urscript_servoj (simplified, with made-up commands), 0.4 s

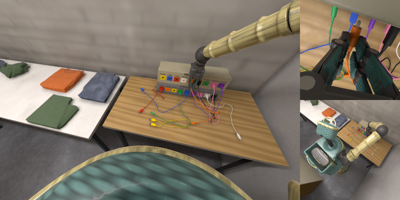R joints 130 14 30 97 -44 -49 39, 778 -90 180, 1 0 -100, 8 -100 0, 13. Torso joints 677. Base. Camera 125 22 702, 62 19 -76, 30 -96 0
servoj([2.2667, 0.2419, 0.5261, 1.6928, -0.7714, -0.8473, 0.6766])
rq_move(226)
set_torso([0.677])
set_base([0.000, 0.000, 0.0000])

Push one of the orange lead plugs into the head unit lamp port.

servoj([2.2670, 0.2430, 0.5253, 1.6922, -0.7724, -0.8479, 0.6747])
rq_move(255)
set_base([0.000, 0.000, -0.0004])
